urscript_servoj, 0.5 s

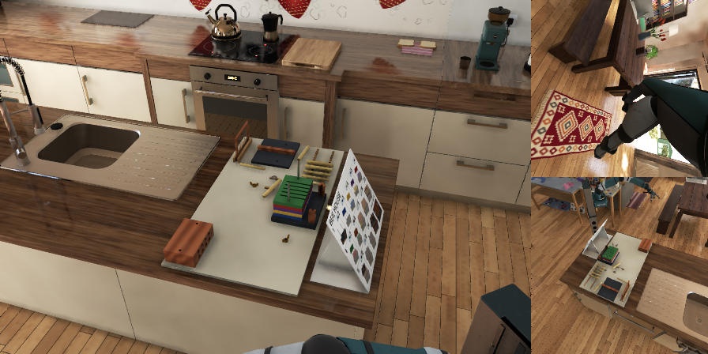R joints 15 57 58 21 -46, 809 -216 141, 13 -48 -86, 94 34 -5, 87, tips 15 -12 123, 21 42 63, 4 139 114. Torso joints 718. Base. Camera 628 348 1227, -30 -75 -59, -92 39 -2
servoj([0.2633, 0.9866, 1.0136, 0.3715, -0.8026])
rq_move(23)
set_thumb([0.015, -0.012, 0.123])
set_index([0.021, 0.042, 0.063])
set_middle([0.004, 0.139, 0.114])
set_torso([0.718])
set_base([0.000, 0.000, 0.0000])

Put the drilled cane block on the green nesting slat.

servoj([0.2649, 0.9850, 1.0179, 0.3694, -0.8034])
rq_move(24)
set_thumb([0.015, -0.011, 0.124])
set_index([0.020, 0.041, 0.064])
set_middle([0.004, 0.139, 0.115])
set_base([0.049, -0.006, -0.2657])
